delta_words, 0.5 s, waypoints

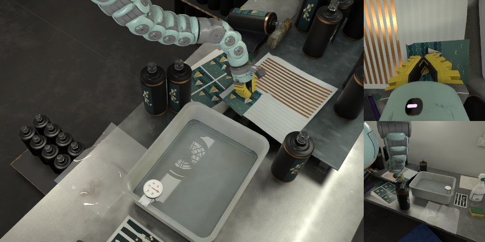R 232 937 744, 34 90 -26, -61 0 -79, 0. Camera 1023, 0 83 55, 100 0 0

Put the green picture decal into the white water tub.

R right 10 away 13 tipaway 0
